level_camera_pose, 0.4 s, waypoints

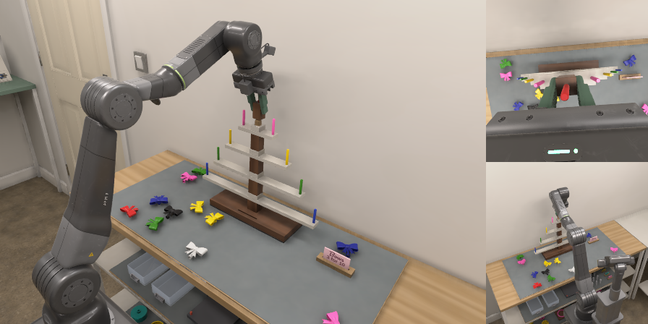R 54 367 1017, 22 94 27, 78 0 -63, 29. Base. Camera 773, 1 48 88, 100 -2 0
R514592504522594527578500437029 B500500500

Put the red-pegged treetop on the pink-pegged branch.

R513593504522593528578500438019
